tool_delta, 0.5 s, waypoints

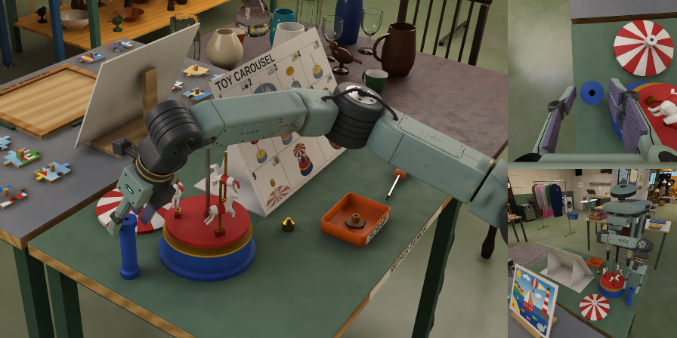R -189 707 973, -36 89 29, 62 0 78, 52. Base. Camera 835, 2 52 85, 100 -4 0

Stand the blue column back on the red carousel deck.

R500500501500500500476 B500500500
